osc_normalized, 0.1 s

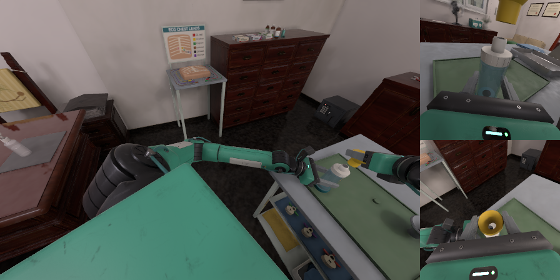R 662 -24 228, 63 52 -58, 63 -78 0, 56. L 657 -19 77, 57 -81 -17, -82 -58 1, 51. Base. Camera 106 64 580, 44 55 -71, 78 -63 0

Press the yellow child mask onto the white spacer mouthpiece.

[-0.006, 0.004, -0.011, 0.000, 0.000, 0.000, 0.15, 0.000, 0.000, 0.000, 0.000, 0.000, 0.000, 0.25, 0.000, 0.000, 0.000]
